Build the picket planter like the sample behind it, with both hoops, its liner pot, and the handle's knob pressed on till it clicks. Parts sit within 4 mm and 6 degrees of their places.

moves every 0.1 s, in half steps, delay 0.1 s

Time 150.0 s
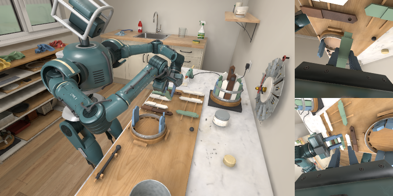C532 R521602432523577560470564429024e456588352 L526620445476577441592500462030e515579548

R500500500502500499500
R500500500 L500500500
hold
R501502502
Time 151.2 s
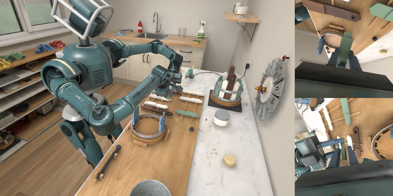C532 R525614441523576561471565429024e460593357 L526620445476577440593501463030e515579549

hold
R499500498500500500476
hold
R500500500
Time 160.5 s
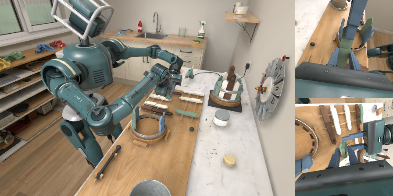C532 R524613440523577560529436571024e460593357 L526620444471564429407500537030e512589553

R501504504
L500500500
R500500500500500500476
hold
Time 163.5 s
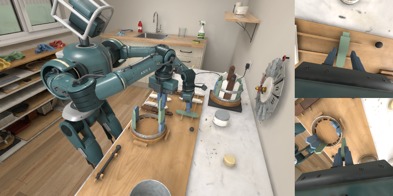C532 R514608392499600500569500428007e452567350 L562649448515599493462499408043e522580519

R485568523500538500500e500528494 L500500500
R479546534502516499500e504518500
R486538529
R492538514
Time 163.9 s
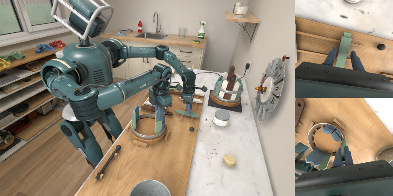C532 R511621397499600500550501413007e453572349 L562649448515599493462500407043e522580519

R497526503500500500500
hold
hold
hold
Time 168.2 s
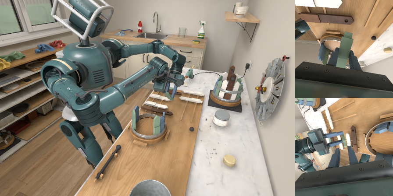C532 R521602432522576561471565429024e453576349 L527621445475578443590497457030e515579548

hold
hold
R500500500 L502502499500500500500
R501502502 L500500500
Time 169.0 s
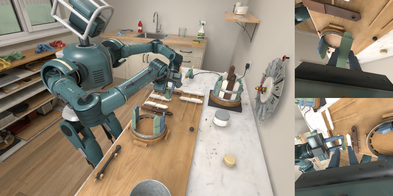C532 R522605435523576560471565429024e456578352 L526620444476577441593501463030e515579549

R512542532
R509530524
R505516513
hold
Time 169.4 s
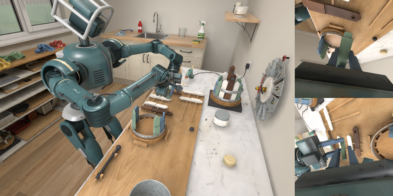C532 R524613441523576560471565429024e459581355 L526620444476577441593501463030e515579549

hold
R499500498500500500476
hold
hold
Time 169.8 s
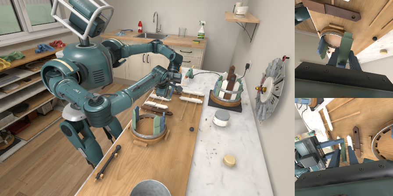C532 R524614441523576560471565429015e459581355 L526620445476577441593501463030e515579549

hold
hold
hold
L500500500500500500513
hold
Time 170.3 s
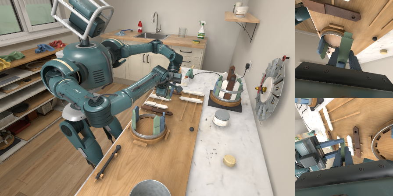C532 R524614441523576560471565429007e459581355 L526620444476577441593501463030e515579549

hold
hold
hold
hold
R486496492492492501500 L507484517500502500500
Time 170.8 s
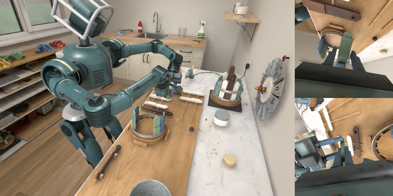C532 R524614441523576560471565429007e459581355 L526620444476577441593500463043e515579549

R469492486484482504500 L511470539501506497500
R454492497471468507500 L509478574504524488500
R440498511460454507500e530450538 L505498601509544479500
R430502519453446505500 L504514621513558473500
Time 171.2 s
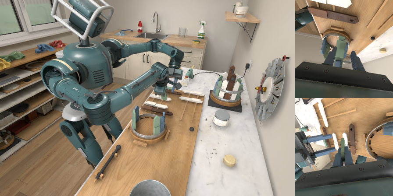C532 R517612440511585551483552416007e462575358 L527616455474579445588496452043e511578556

R420504516451444502500 L502520628514564469500e466494550
R413512502451440495500 L502524632514568469500
R410518483456438491500 L504524632514568469500
R419522469462444491500 L504526632516566468500
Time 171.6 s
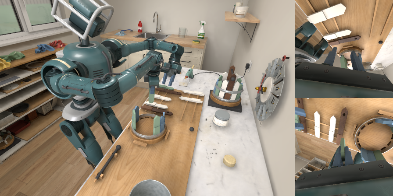C532 R500614442497598519522519404007e466566365 L528620483472590466555486417043e503578566

R438524462471454492500 L506526631516566468500
R473526457483470496500 L508526632516566468500
R501530459493488498500 L509530629516566470500
R511536472 L509542623514564471500
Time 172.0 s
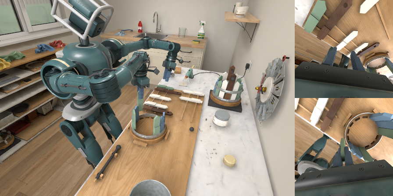C532 R490619434499600501550501413007e463566362 L530626510482598487507488401043e491579577

R507536491500500500500 L509556612513558473500
R502524499 L506574588511546479500
L503588559507532484500
L503578529505518492500
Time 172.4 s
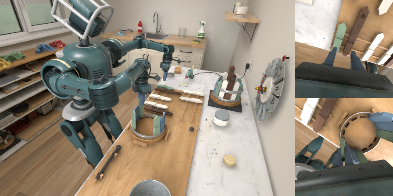C532 R491625431499600500550501413007e463569361 L532639531497600499468498405043e479581585

L502558510
L501532502
hold
hold
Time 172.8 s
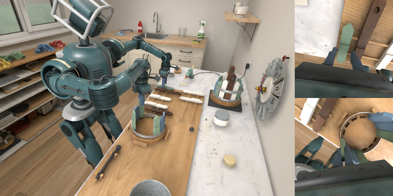C532 R491625431499600500550501413007e463569361 L532649534499600501463500407043e478582585

hold
hold
R500502500 L500504500
R500506500 L500508500
R500508500e501498502 L500512500
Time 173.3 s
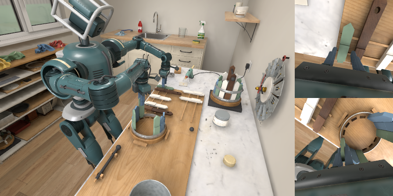C532 R491626431499600500550501413007e463569361 L532650534500600501463500407043e478582585

R500510500e501498502 L500510500
R499508498 L500510500
R499508498 L500510500
R500508500 L500510500
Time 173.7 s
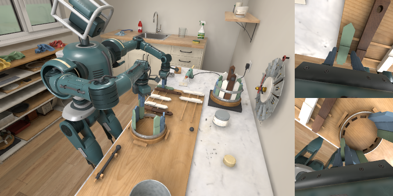C532 R491628431499600500550501413007e463569361 L532652534499600501464500407043e479582585

R500510500 L501510502
R500510500 L501510502
R500510500 L500510500
R500510500
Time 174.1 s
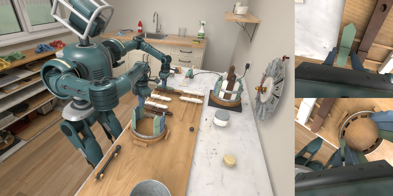C532 R491630431499600500550501413007e463570361 L532654534499600501464500407043e479582585

R500510500
hold
hold
R500500500500500500510 L500500500498500501478
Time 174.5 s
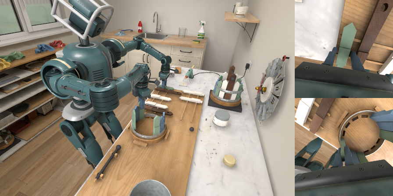C532 R491631431499600500550501413007e463571361 L532655534499600501464500407043e479582585

R500500500500500500508
hold
hold
hold
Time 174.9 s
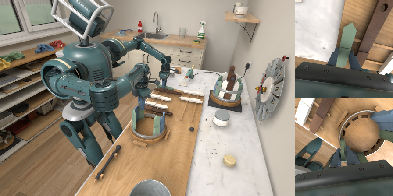C532 R491631431499600500550501413015e463571361 L532655534499600500464500407030e479582585

hold
hold
R500474500500500500509 L500474500
R502446499 L500444500
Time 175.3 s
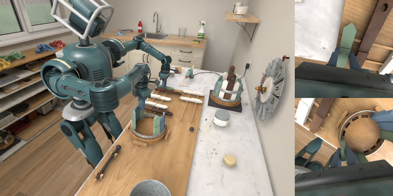C532 R491631431499600500550501413016e463570361 L532655534499600500464500407030e479582585

R511414500506508498500 L500410496499502498500
R522398500514518497500 L501394485497508497500
R542404503530538495500e472470479 L499412442484528493500
R563422503543554494500e471494470 L499444397472548489500
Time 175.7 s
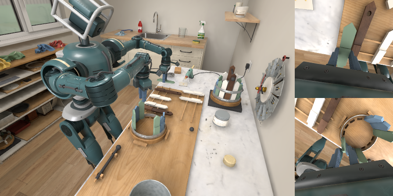C532 R494612431501600508542506409024e460563358 L532635532501600497459498409030e478580585

R575444501551562498500e474518467 L498470368464560486500
R577462500554562501500e476532466 L497480360461564483500
R574482503556560506500e480542471 L493484359459564482500e542494475
R570496503555556509500 L493482361459564484500
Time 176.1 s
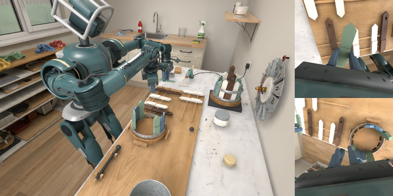C532 R510601432513591540499541409024e455568352 L531629504505596471424484437030e486580581

R558504501544544509500 L493480359459564484500
R542506499531530507500 L491482360459564484500
R522504500517516504500 L490482362459564482500
L489482367459562484500e565514436
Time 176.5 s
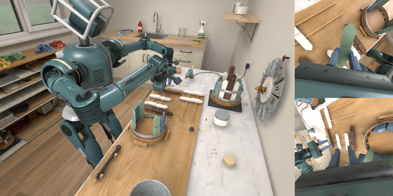C532 R521602432522577560472563428024e453576350 L529625475495583444403483484030e499582571

L490484380464556484500e561514431
L492484396469550486500
L491488416474540489500
L494490434479532491500
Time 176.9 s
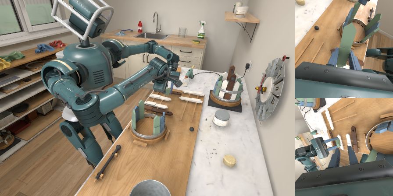C532 R521602432523577560471564429024e453576350 L526621451477569431404494526030e510585557

L496496463488518496500
L499498487
hold
hold
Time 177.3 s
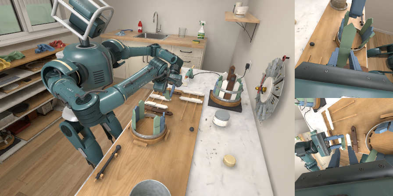C532 R521602432523577560471564429024e453576350 L526620444471564429407499537030e512587553

R504512511
R509526522498500501500
R513540534
R513546538e523510521
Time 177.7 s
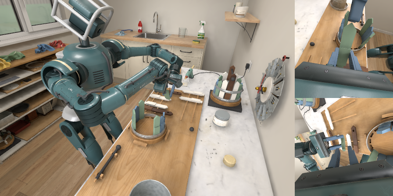C532 R522606435522577559471563428024e456578352 L526620444471564429407499537030e512587553

R512542532
R509532522
R505518513
hold
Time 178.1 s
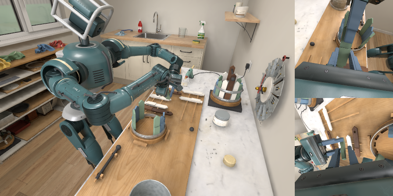C532 R524614441522577559471563428024e459580355 L526620444471564429407499537030e512587553

hold
R499500498500500500476
hold
R500500500
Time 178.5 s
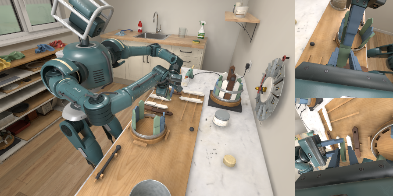C532 R524614441522577559471563428018e459580355 L526620444471564429407499537030e512587553

hold
hold
hold
L500500500499500498513
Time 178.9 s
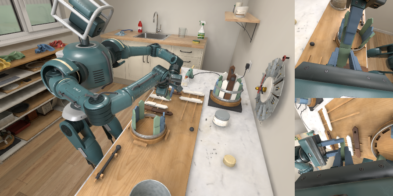C532 R524614441522577560471564428007e459580355 L526620444471564429407499537030e512587553

hold
hold
hold
hold
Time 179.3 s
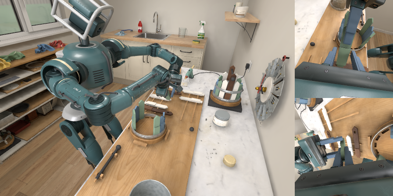C532 R524614441522577559471563428007e459580355 L526620444472564429407500537043e512587553

hold
R494496485495508504500 L505486519503498501500
R489494472488520507500 L510476541506490504500
R487496466477534513500 L505484562518468508500
R488502470469548519500 L497504574533448513500
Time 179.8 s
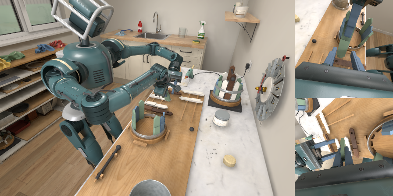C532 R523613437525582552462558428007e458577354 L527617450475566429405497531043e511585556

R493506471464554525500 L492518578541434518500
R500508468467556530500e527438547 L487524578542430520500
R510510464470558533500 L484526579544428519500
R511512461473558536500 L484526579544428519500
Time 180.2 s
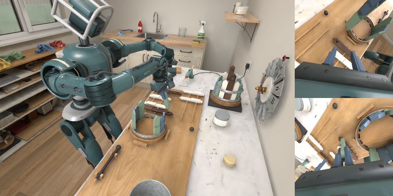C532 R522615430519597517422526443007e463562362 L524622469498585448405482474043e501579568

R507516458478554537500 L482528580544428519500
R499520460483546533500 L480534581544428519500
R483526468488530520500 L478544581544430519500e498492501
R471530481495512508500 L478554577542432520500e503494497
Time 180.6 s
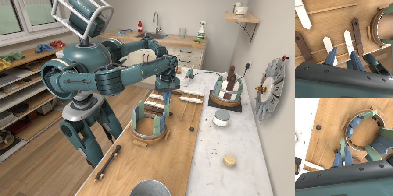C532 R522619422500600500405500470007e467561369 L520629486505598479434488426043e499577570

R475534490 L480572566534442517500
R489534498 L485588549526456511500
R498522501 L490582530516476507500
R502508499 L495560510
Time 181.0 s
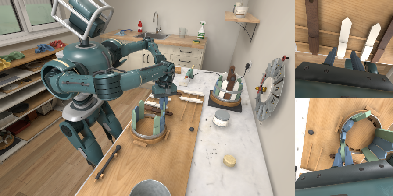C532 R519626421499600500404499470007e466564367 L517645497500600500462500408043e500580570

L498530501
L499510498500500500500
hold
hold
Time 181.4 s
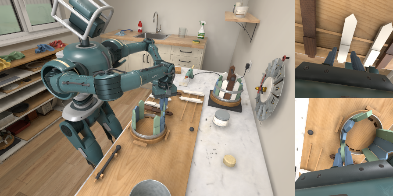C532 R519626420499600500404499470007e466564367 L517649497499600500462500407043e501581569

hold
R498504501e497494497 L500504500
R498506501 L500508500
R498508501 L500510500
R500510500 L500510500
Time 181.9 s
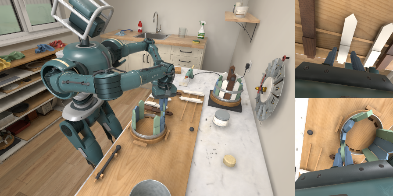C532 R519627421499600500404499470007e466564367 L517651497499600500462500407043e501581569

R500510500 L500510500
R500508500 L500510500
R498508501 L500510500
R500508500 L500510500500498500500
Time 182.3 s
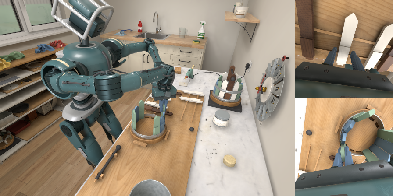C532 R518629421499600500404499470007e466565367 L517653497500600500462500407043e501582569

R500510500 L500510500
R500510500 L500510500
R500510500
R500510500
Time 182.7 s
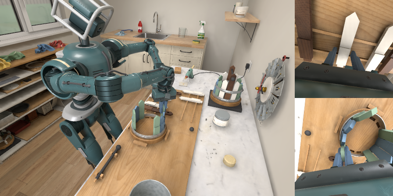C532 R518631421499600500404499470007e467566366 L517655497499600500463500407043e501582568

hold
hold
hold
R499502498500500500510 L500500500500500500478
R499502498500500500508
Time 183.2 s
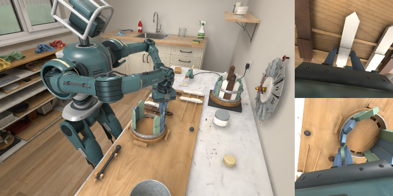C532 R518631421499600500404499470007e467566366 L517655497499600500463500407043e501582568

hold
hold
hold
hold
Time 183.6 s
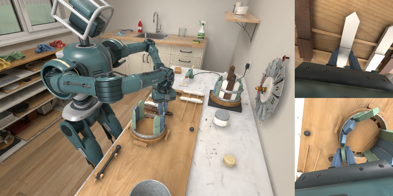C532 R518631420499600500404499470015e467566366 L517655497499600500463500407030e501582568

hold
R500474500500500500509 L501474497498502501500
R501444502502500499500 L502446489495508498500
R501408504505494496500 L508436460482530492500
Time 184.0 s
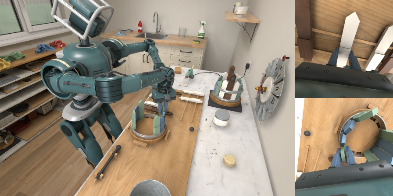C532 R519628420499600500404499470020e466564366 L517651496499600499462499407030e500581569

R500388506510484494500e480454493 L516442431469554486500
R502378512523464487500e470462477 L522448412459568482500
R503382518534448478500e464482462 L521452404453574479500
R502408521540438470500 L518454403453576479500
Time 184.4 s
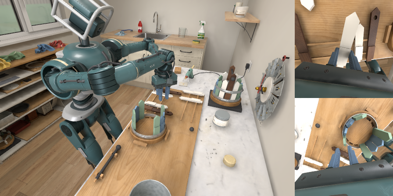C532 R519604422506599513412511454024e460557362 L520639482505597474429485432030e501580569

R502440521540436465500 L516454404453574479500
R504480520538438460500 L515454406453574479500e521506477
R504510520536444456500 L514454409453574479500e527510464
R502526516528456461500 L512456414456570481500e533516457
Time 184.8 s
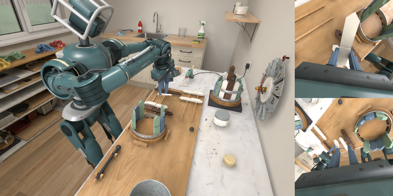C532 R519594427519587546447548430024e454568351 L524629461494582443403483485030e505581563

R500526511521468470500 L509460424461564483500
R500516506511482485500 L507466440468554484500
L506474455474542489500
R501500502 L503486475484522493500
